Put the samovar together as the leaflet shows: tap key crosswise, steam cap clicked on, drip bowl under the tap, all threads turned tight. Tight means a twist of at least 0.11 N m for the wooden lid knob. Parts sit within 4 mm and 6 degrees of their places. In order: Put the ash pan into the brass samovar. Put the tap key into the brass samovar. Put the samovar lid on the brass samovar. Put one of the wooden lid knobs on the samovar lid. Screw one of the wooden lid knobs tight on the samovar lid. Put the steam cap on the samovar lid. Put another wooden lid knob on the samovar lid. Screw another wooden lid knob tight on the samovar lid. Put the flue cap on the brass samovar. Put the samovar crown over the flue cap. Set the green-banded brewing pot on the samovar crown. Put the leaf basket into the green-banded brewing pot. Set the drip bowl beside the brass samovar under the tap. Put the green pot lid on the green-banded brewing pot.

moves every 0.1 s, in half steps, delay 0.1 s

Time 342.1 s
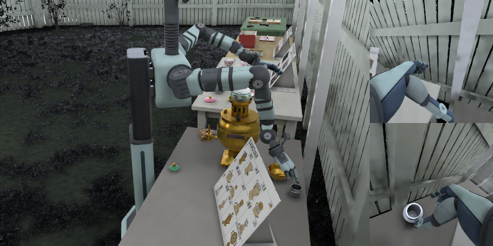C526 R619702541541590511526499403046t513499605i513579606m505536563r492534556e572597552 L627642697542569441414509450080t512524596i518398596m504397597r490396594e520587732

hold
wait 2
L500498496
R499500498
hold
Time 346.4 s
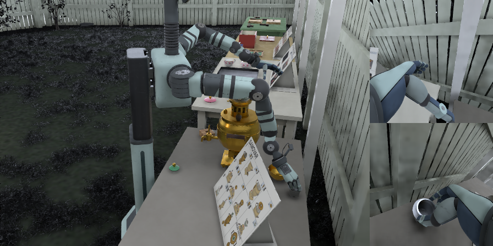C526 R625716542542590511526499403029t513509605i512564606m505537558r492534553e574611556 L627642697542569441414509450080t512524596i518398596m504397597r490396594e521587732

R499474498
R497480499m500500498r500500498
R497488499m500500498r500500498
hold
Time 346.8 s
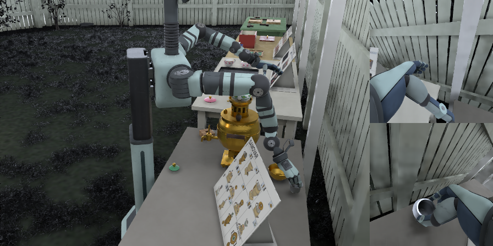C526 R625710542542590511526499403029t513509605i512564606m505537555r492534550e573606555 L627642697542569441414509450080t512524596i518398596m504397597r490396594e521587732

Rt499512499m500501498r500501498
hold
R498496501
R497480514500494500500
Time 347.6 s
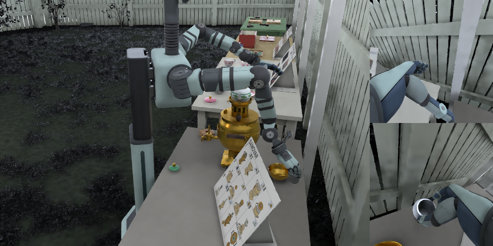C526 R624698551541590515537499407029t512509605i512564606m505538553r492536547e572594556 L627642697542569441414509450080t512524596i518398596m504397597r490396594e521587732

R490418556500476500500
R491418557500478500500
R493418556501478502500
R493418556501476502500
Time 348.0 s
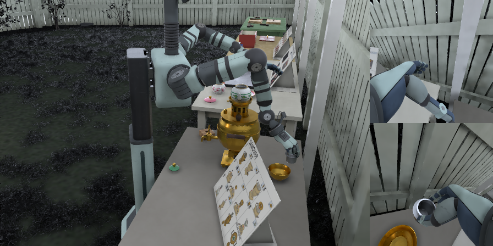C526 R622682562538590521551499414029t512509605i512564606m505538553r492536547e568582557 L627642697542569441414509450080t512524596i518398596m504397597r490396594e521587732

R490418556500476500500
R490418556500476500500
R491418557500476500500
R491418557501478502500
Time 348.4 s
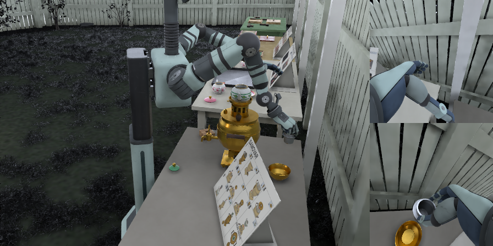C526 R620665575533590527565499424029t512509605i512564606m505538553r492536547e560568558 L627642697542568440414509450080t512524596i518398596m504397597r490396594e521587732

R493420556501478502500
R493420556500476500500
R493418556500476500500
R493418556500478500500
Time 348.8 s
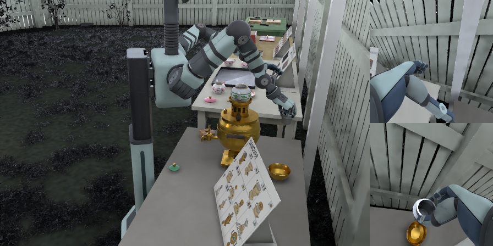C526 R619647588528590533577499437029t512509605i512564606m505538553r492536547e551557558 L627642697542568440414509450080t512524596i518398596m504397597r490396594e521587732

R493418556502476499500
R491418557503476501500
R493418556501478502500
R493418556500478500500
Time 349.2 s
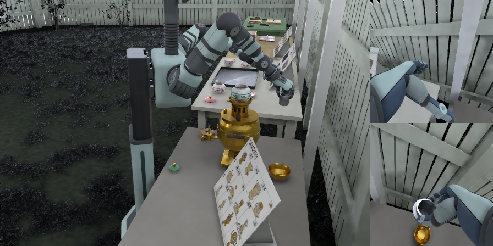C526 R617629601521590537587500451029t512509605i512564606m505538553r492536547e542549558 L627642697542568441414509450080t512524596i518398596m504397597r490396594e521587732

R491418557500476500500
R491418557500476500500
R491420557500476500500
R488422560501476502500
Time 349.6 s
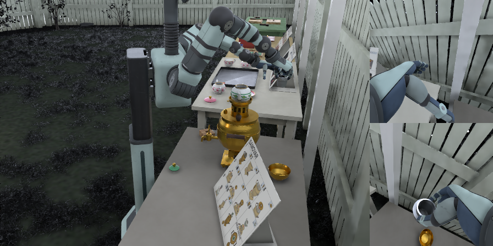C526 R615612614515590540594499467029t512509605i512564606m505538553r492536547e535545560 L627642697542568441414509450080t512524596i518398596m504397597r490396594e521587732

R479428560501474502500
R467442561502470499500
R453458560502468499500
R442474558501466502500
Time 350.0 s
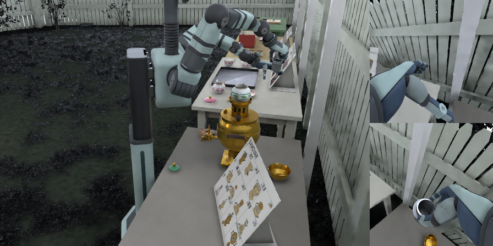C526 R610598627506590542599500487029t512509605i512564606m505538553r492536547e531543562 L627642697542568440414509450080t512524596i518398596m504397597r490396594e521587732

R433486556501464502500
R426494555501464502500
R423498557502464499500e509504492
R423498557502464499500t498512499i502487498r500501500e520508490
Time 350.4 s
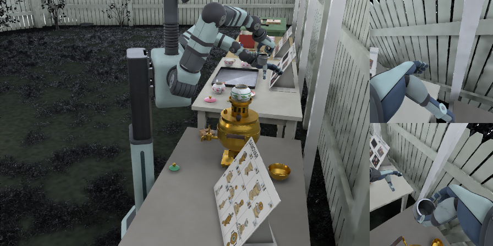C526 R595595641494591542599500514029t512509605i512564606m505538553r492536547e528542562 L627642697542568440414509450080t512524596i518398596m504397597r490396594e521587732

R424498556501464502500
R424500556501464502500
R423498557501462502500t501512499
R423498557501462502500
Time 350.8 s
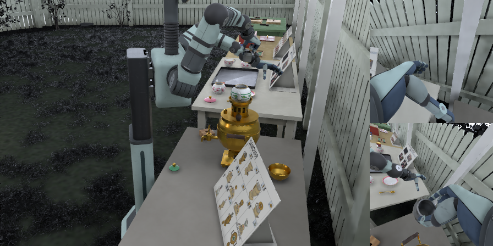C526 R578595654483590539592500540029t510509605i513565606m505538553r492537547e530542562 L627642697542568441414509450080t512524596i518398596m504397597r490396594e521587732

R423498557501464502500
R423498557501464502500
R423498557500464500500
R423500557500464500500
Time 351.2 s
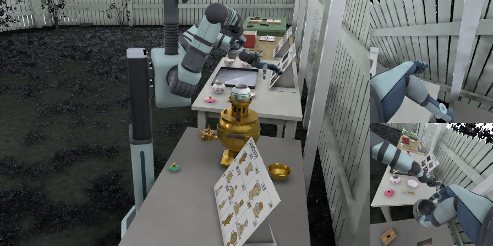C526 R562595667472590533577501563029t511509605i513565606m505538553r492537547e531542567 L627642697542568441414509450080t512524596i518398596m504397597r490396594e521587732

R426498555501464502500
R436498545501470502500
R452498532503478501500
R475498516503488501500
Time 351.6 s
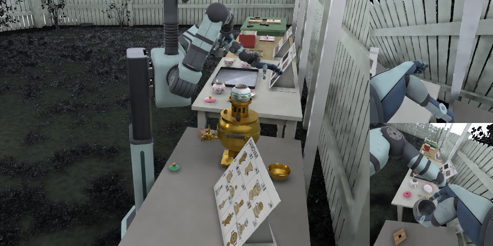C526 R547595679465590525560501580029t511509605i513565606m505538553r492537547e532543575 L627642697542568440414509450080t512524596i518398596m504397597r490396594e521587732

Rt502512499
R498498497500500500500
hold
hold
